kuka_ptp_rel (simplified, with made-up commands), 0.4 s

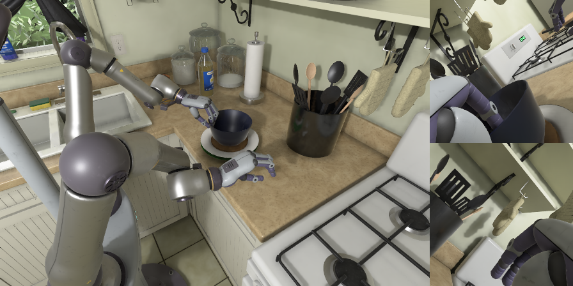R joints -31 23 129 38 -67 -41, 554 -128 143, 78 -9 -62, 62 3 78, 22, tips 16 32 137, 24 71 138, 6 71 137, -14 71 133. L joints 10 7 132 -78 -29 33, 508 221 111, 37 -27 -89, -72 53 -46, 0, tips 17 -40 136, 23 -58 137, 5 -56 136, -12 -57 134. Camera 256 -548 656, 26 74 -62, 94 -35 -2

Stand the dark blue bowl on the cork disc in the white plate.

R: GRIP(25.4)
R: SET_thumb({thumb_x -0.1, thumb_y -1.5, thumb_z -0.2})
R: SET_index({index_x 0.1, index_y 2.0, index_z 0.0})
R: SET_middle({middle_x 0.0, middle_y 2.4, middle_z 0.9})
R: SET_ring({ring_x 0.1, ring_y 2.0, ring_z 0.0})
L: PTP_REL {A1 -0.12, A2 0.22, A3 0.19, A4 0.84, A5 -0.02, A6 -0.86}
L: GRIP(0.0)
L: SET_thumb({thumb_x -1.1, thumb_y 3.9, thumb_z 2.0})
L: SET_index({index_x 0.0, index_y -2.7, index_z 2.1})
